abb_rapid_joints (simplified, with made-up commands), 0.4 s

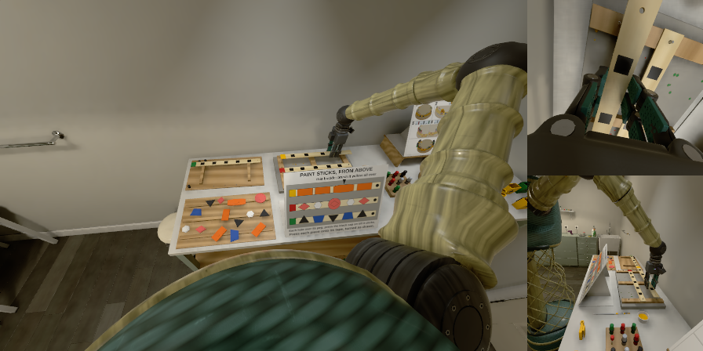R joints 129 63 6 85 -61 -47 -70, 641 -745 89, -1 1 -100, -93 37 1, 31. Torso joints 824. Base. Head -27 50. Camera 119 -57 819, 58 -28 -77, -45 -89 -1
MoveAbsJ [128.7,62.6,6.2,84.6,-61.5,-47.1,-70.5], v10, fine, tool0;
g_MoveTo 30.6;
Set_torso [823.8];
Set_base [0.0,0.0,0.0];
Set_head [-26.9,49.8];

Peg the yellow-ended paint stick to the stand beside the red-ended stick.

MoveAbsJ [122.7,60.8,9.9,81.4,-58.7,-45.7,-72.3], v80, fine, tool0;
g_MoveTo 21.9;
